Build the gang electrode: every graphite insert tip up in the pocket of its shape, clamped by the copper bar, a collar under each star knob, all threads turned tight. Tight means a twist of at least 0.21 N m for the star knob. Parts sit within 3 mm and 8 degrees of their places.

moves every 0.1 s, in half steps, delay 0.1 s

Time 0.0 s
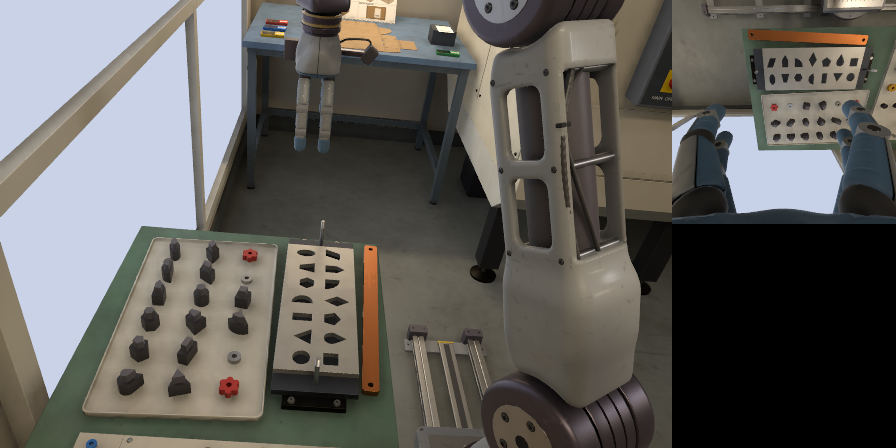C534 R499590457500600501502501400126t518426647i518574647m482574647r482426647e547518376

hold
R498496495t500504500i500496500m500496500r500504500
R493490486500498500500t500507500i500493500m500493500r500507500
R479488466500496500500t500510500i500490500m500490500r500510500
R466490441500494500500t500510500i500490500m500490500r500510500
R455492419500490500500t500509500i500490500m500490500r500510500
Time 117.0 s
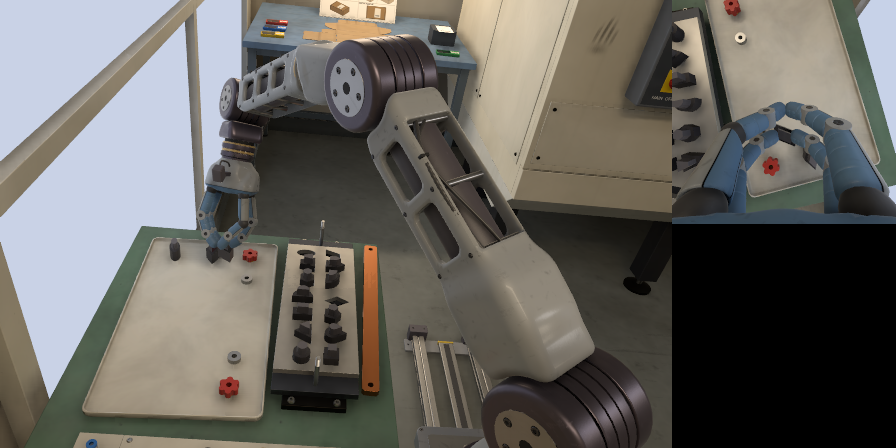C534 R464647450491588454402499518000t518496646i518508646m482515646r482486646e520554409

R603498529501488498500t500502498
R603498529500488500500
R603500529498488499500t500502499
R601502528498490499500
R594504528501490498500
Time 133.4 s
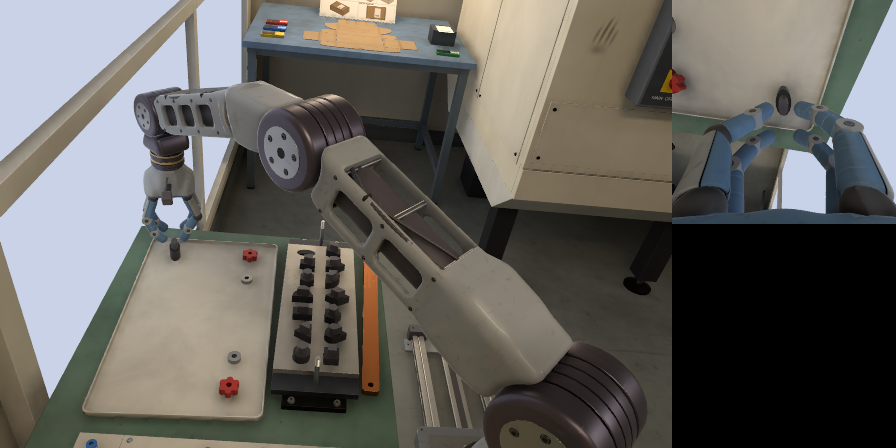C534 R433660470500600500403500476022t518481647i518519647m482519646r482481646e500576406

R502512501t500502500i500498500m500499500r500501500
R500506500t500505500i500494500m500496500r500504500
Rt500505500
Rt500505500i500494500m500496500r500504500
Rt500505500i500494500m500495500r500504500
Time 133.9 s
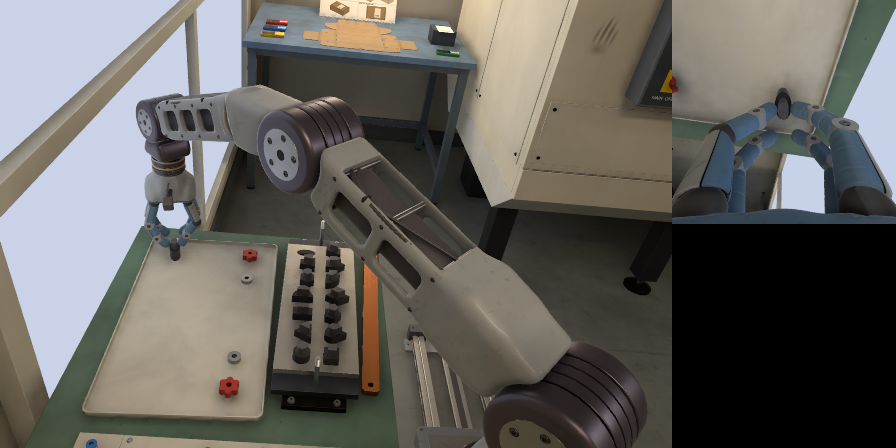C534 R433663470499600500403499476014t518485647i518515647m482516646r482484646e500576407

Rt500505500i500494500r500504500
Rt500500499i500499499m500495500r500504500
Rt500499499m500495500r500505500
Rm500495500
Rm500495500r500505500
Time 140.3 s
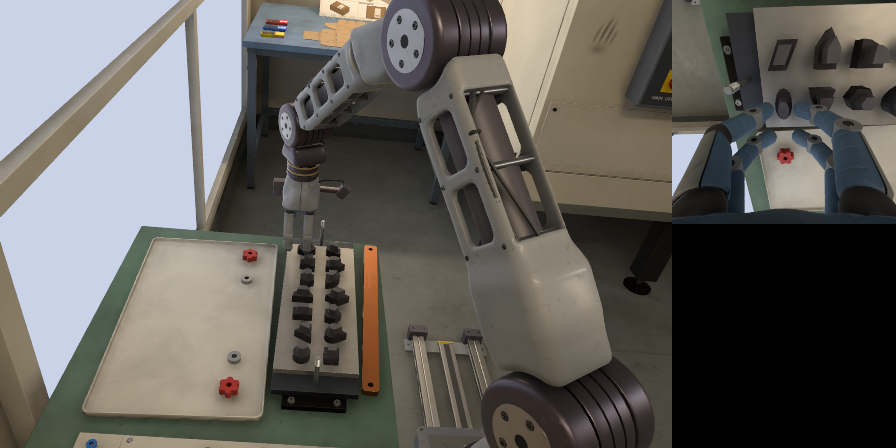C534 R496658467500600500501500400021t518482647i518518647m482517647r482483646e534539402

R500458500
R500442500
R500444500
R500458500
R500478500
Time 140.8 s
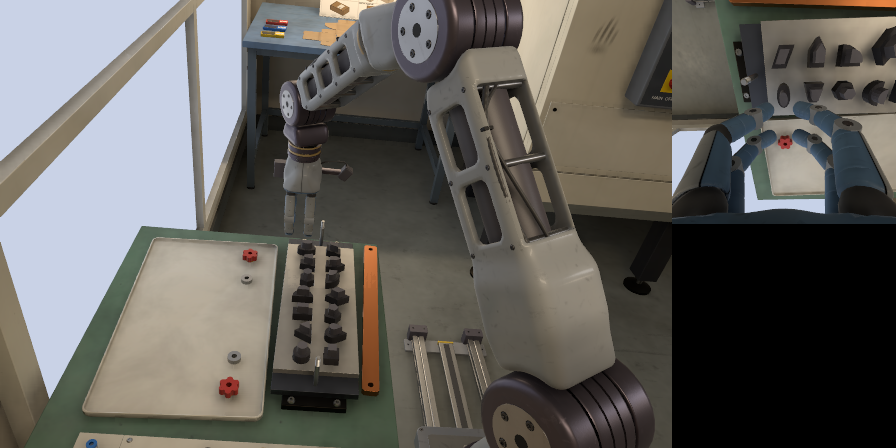C534 R496647467500600501501501400020t518482647i518518647m482517647r482483646e536534398

R500490500
hold
hold
B500503500
B500511500
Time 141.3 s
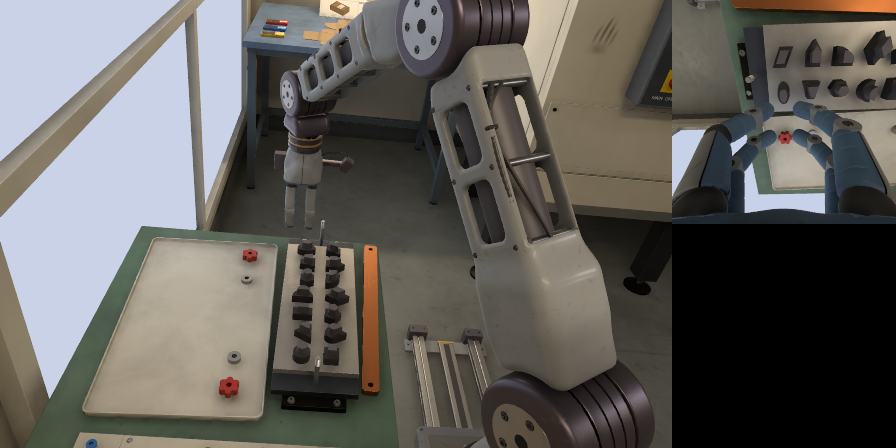C534 R496644467500600500501500400020t518482647i518518647m482517647r482483646e536533397

B500524500
B501536500
B501547500
B500556501
B500563501
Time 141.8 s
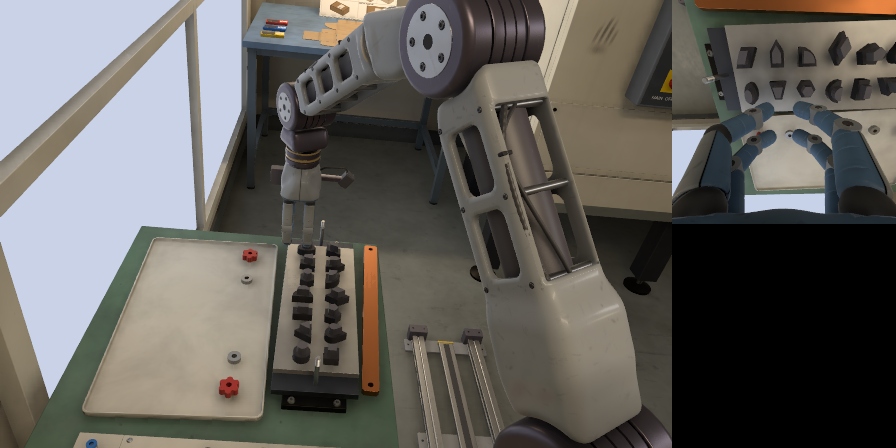C534 R496644454501600500501500400020t518482647i518518647m482517647r482483646e536533383

B501566501
B502567500
B501565500
B500561500
B501555500
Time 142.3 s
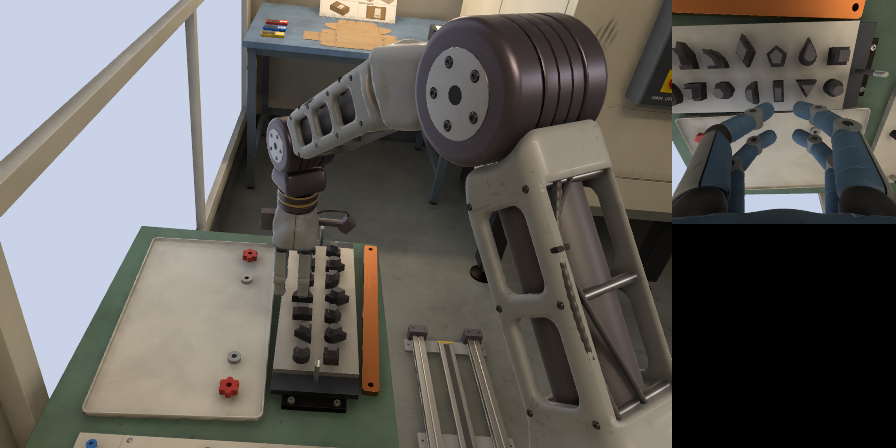C534 R496644416501600500501500400020t518482647i518518647m482517647r482483646e536533349

B501546500
B500536500
B500524501
B501511501
hold
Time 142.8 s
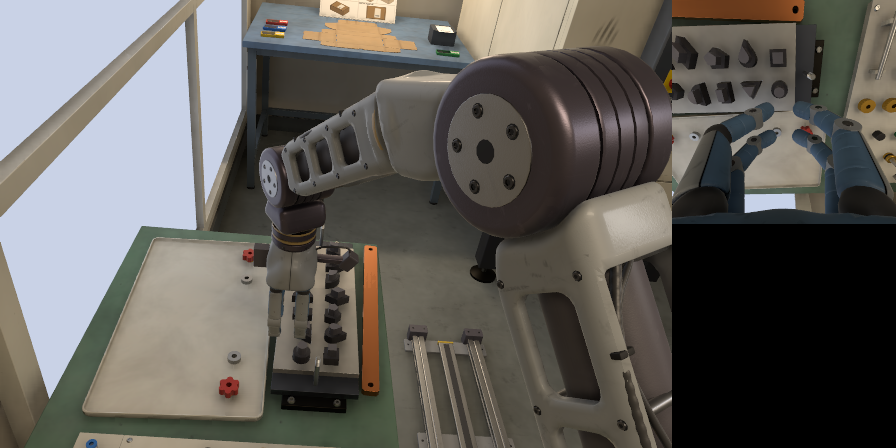C534 R496644396500600500501500400020t518482647i518518647m482517647r482483646e536533327

hold
R500498500
hold
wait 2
R512494498502500501500t500497500i500503499m500503500r500497500
R526488495504502500500t500494500i500506499m500507500r500493500
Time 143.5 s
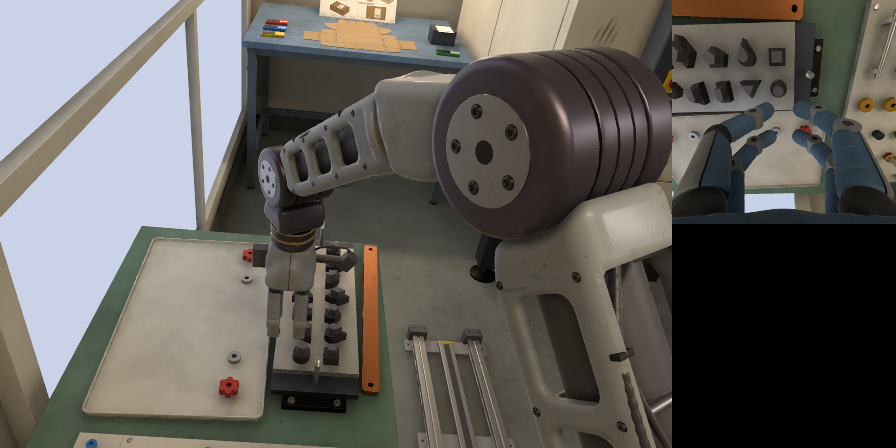C534 R495644396500600500501500400020t518482647i518518647m482517647r482483646e536533326

R553486492509502499500t500492500i500508500m500509500r500491500
R578490489513502499500
R600494487517504501500
R606502483520506499500
R604512484520504499500
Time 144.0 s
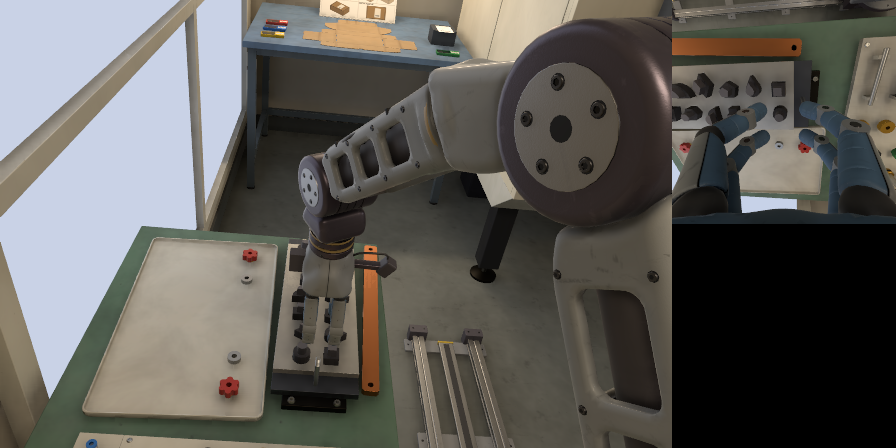C534 R511641394500600510499510400036t518474647i518526647m482526647r482474646e545525319

R593526484518504499500
R574546489513504499500
R553560492509502499500
R530564495505502498500
R514560497
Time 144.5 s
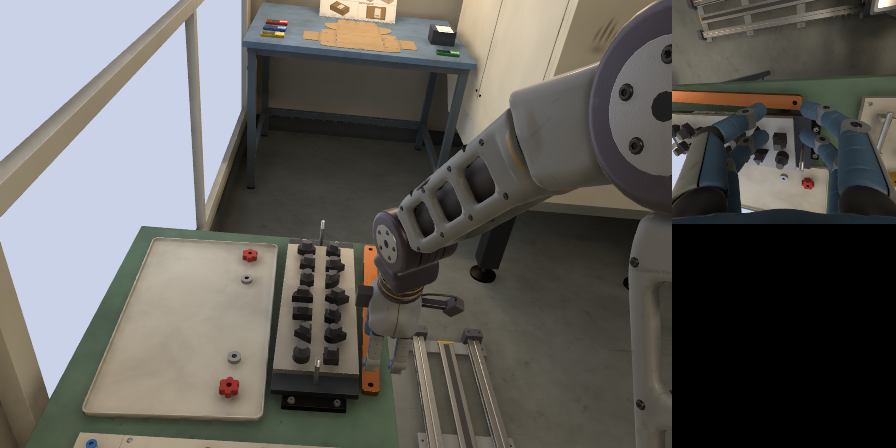C534 R533650391501597523496523403036t518473647i518526647m482527647r482473646e554521315

R504546500
R503530499
R500516500
R500508500
R500502500
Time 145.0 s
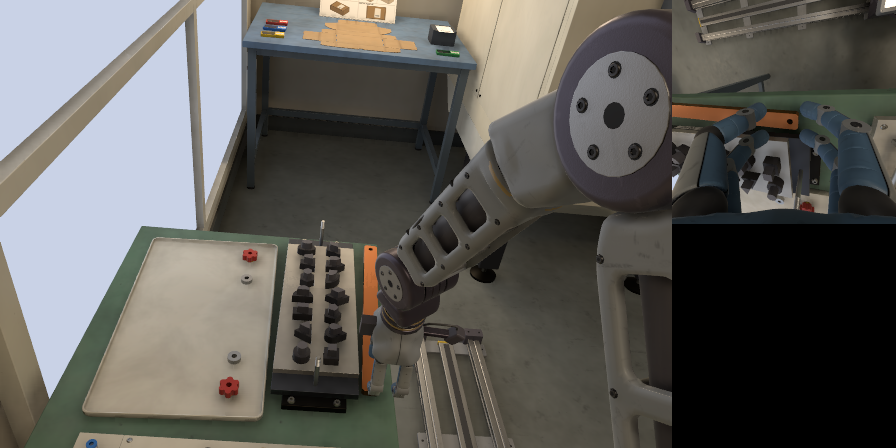C534 R535661391502597524495524403036t518473647i518526647m482527647r482473646e552525322

hold
hold
R500508500
R500518500
R502526501
R502530501
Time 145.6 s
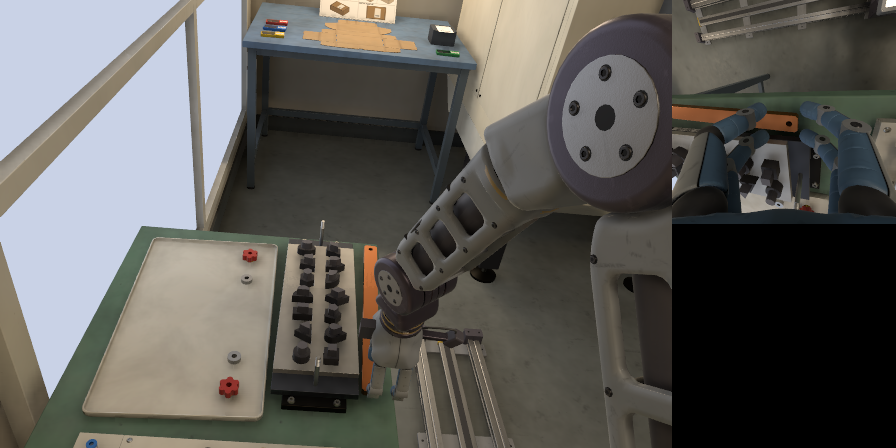C534 R535662391502597524495524403036t518473647i518526647m482527647r482473646e552526323

R500526500
R500518500
R501508503
R500504506
R500500511
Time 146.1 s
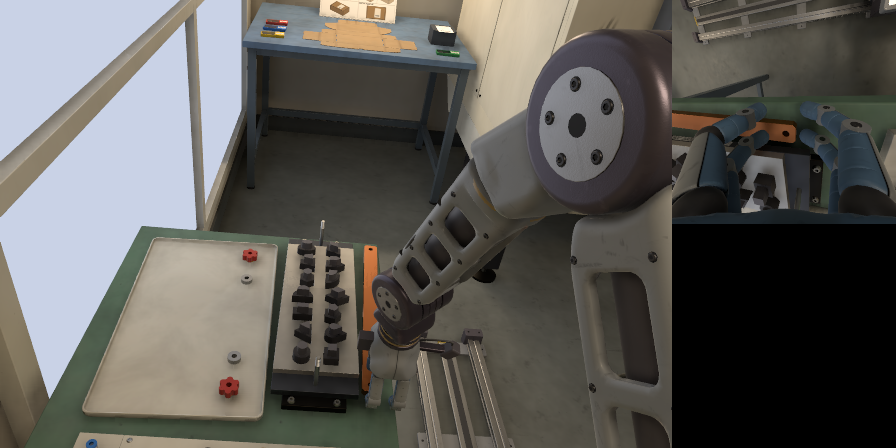C534 R535668391502597524495524403036t518473647i518526647m482527647r482473646e551529327

R500500515
R501498518
R501500518m500498500
R501500513m500495499
R501500509502500501500m500492499
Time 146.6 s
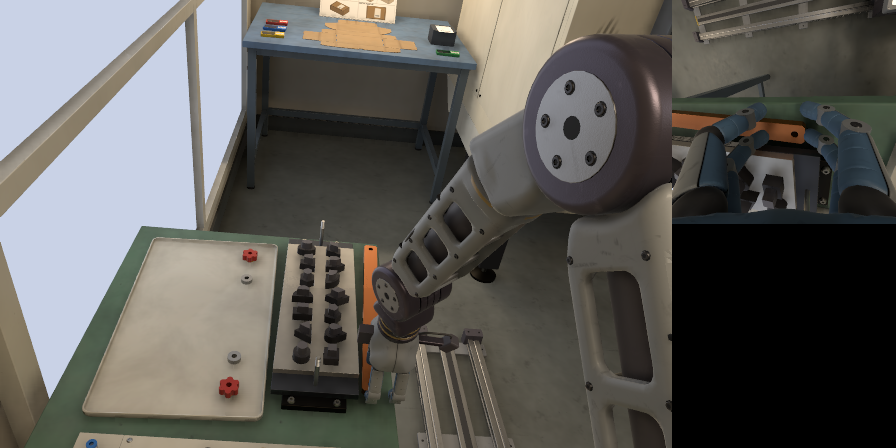C534 R535668394502597524495524403036t518473647i518526647m482532647r482473646e551530328

R500500506m500491499
Rm500490499
R498494499m500490498
R500488496m500490498
R500478496m500490498
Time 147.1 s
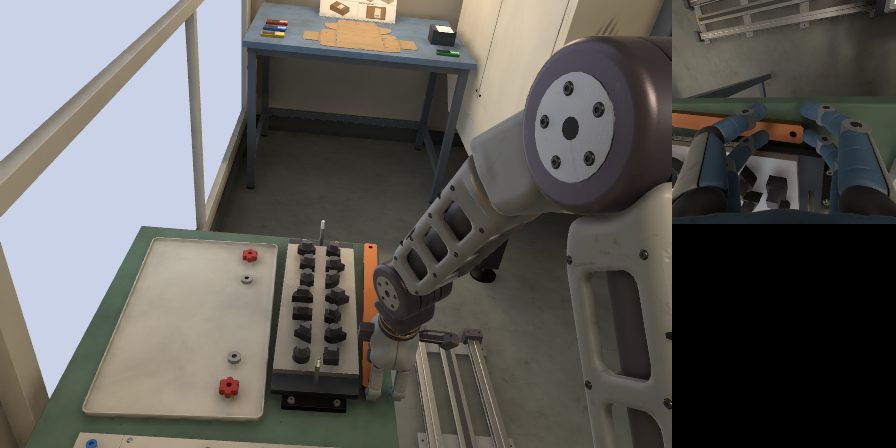C534 R535668395501597524495524403037t518473647i518526647m482529647r482473646e551530329

R500468500
R500448500m500499500
R500430500m500505501
R500424500
R497434501m500505501
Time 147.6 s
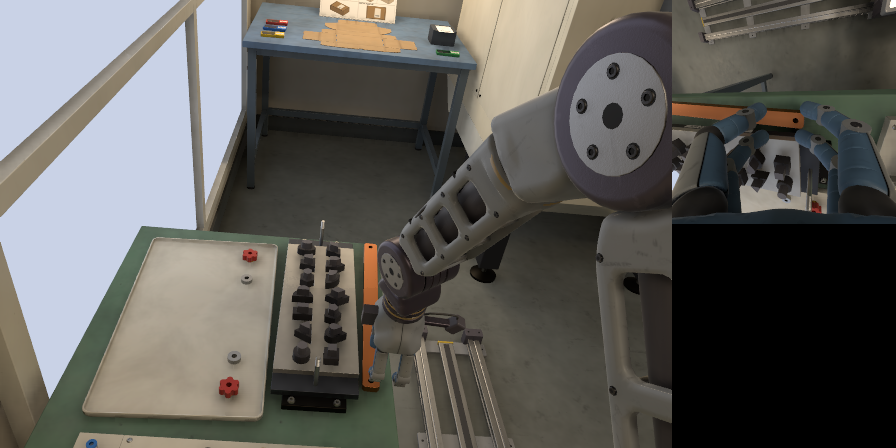C534 R535657395501597525495525403037t518473647i518526647m482522646r482473646e553525321

R500452500
R500470500
R500486500
hold
hold
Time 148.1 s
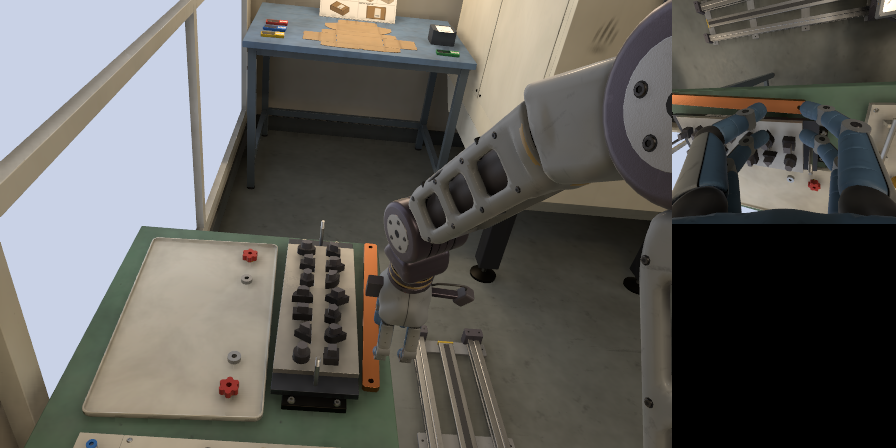C534 R535646395501597525495525403037t518473647i518526647m482526647r482473646e555520314

hold
hold
hold
R501500503
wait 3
R498494510498500499500
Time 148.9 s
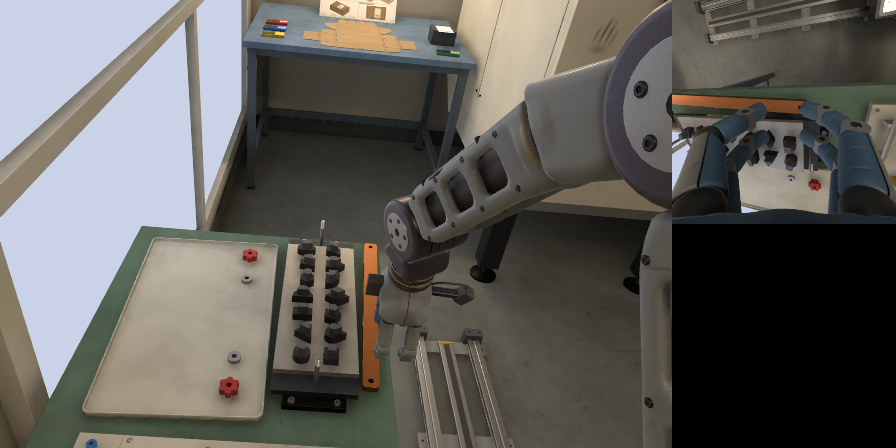C534 R535646395501597525495525403037t518473647i518526647m482526647r482473646e555520314

R497490523496498498500
R497490549493498497500
R496492574489498495500
R494496595486498492500
R492498605486498492500
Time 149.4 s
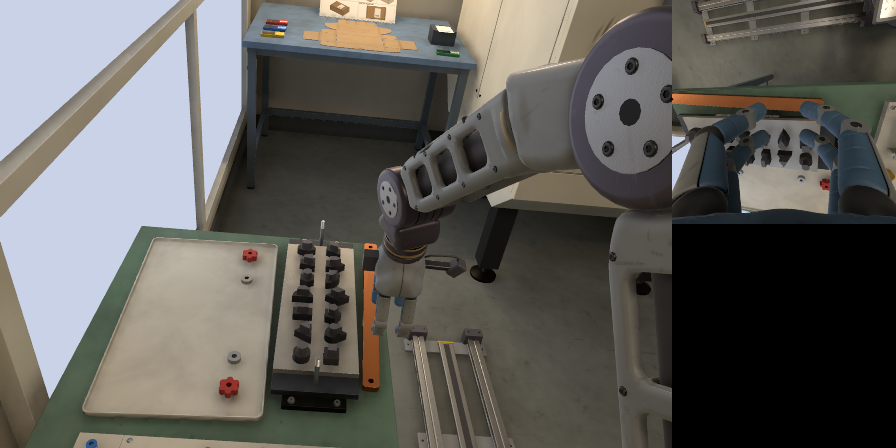C534 R534643407504598518497518402037t518473647i518526647m482526647r482473646e554524321

R492500609486498492500
R492502609486498492500
R492514603486496492500
R493526592487498495500
R496542574491498496500
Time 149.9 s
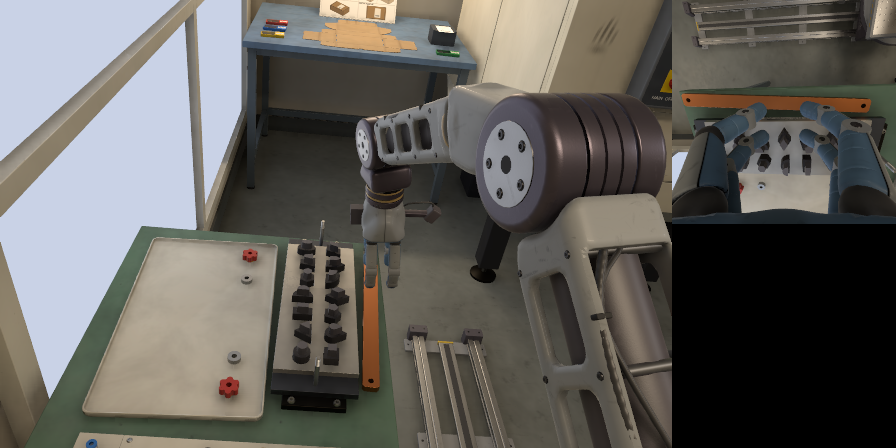C534 R532644431510599506500506400037t518473647i518526647m482526647r482473646e550545344

R497556555495500496500
R497560533497500497500
R497556518
R499542508
R501528503
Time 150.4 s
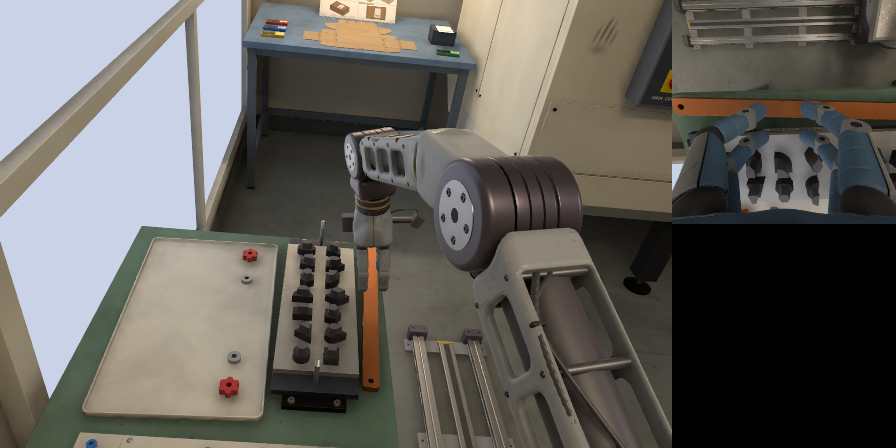C534 R531659444513599500501500400037t518473647i518526647m482526647r482473646e547566358

R502514501
R500506500
R500502500
hold
hold
R501508498
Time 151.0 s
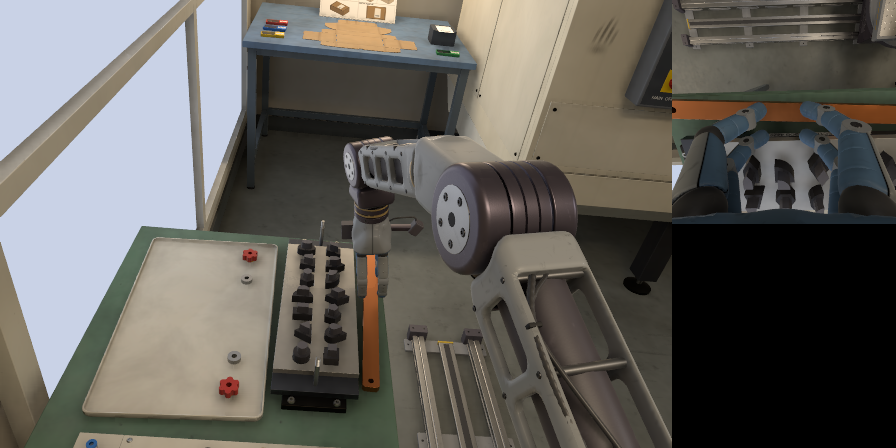C534 R532661444513599500501500400037t518473647i518526647m482526647r482473646e547568358

R500518496
R500526496
R500530496
R501526498
R501518498
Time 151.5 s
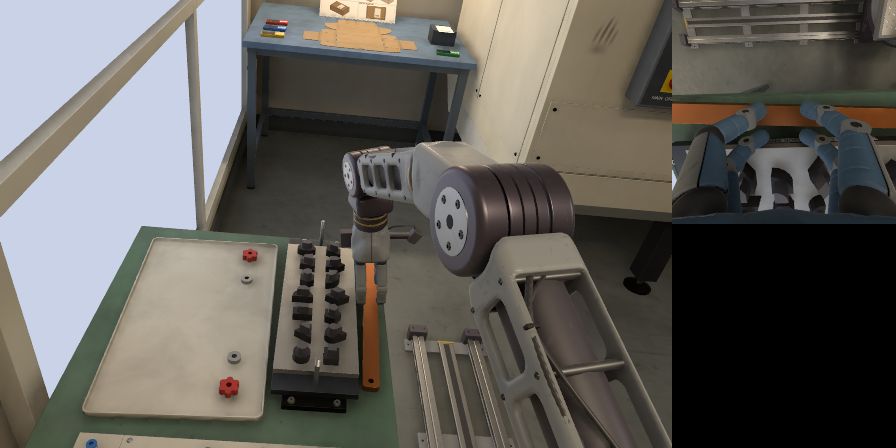C534 R532666443513599500500500400037t518473647i518526647m482526647r482473646e547569359

R504508500
R507508499
R515506500
R522506498
R524506499
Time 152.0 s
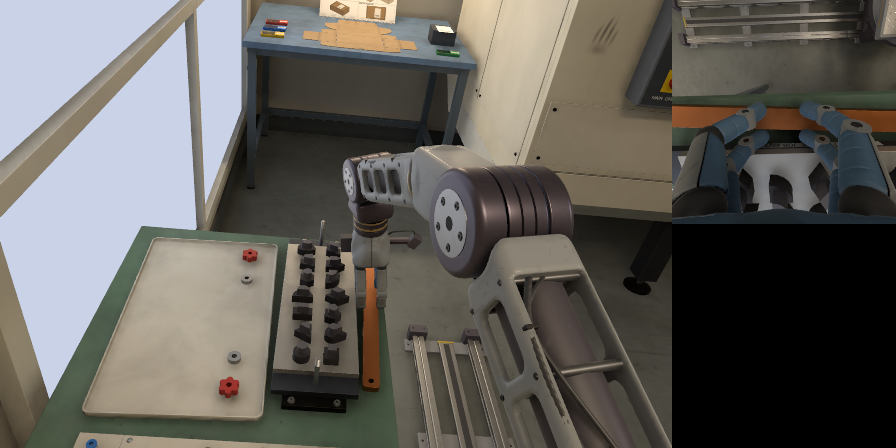C534 R532668443513599500500500400036t518473646i518526646m482526646r482473646e547569359

R520506498i500502500
R518506499
R513506499i500503501
hold
hold
